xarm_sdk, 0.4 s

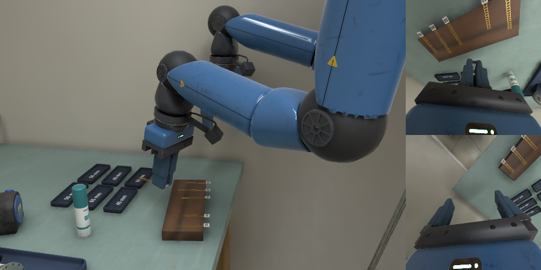R 545 -30 140, 0 0 -100, 0 100 0, 94. L 488 201 72, 21 5 -98, -22 98 0, 9. Camera -86 625 401, 69 -65 -32, -68 -73 0
right.set_servo_cartesian([544.5, -29.6, 140.2, 180.0, 0.0, 180.0])
right.set_gripper_position(850)
left.set_servo_cartesian([487.7, 201.0, 72.0, -179.9, 12.5, -167.2])
left.set_gripper_position(82)

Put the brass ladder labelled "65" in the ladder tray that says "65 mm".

right.set_servo_cartesian([544.7, -29.6, 140.1, 180.0, 0.0, 180.0])
left.set_servo_cartesian([521.6, 225.1, 73.0, -180.0, 12.2, -184.7])
left.set_gripper_position(58)
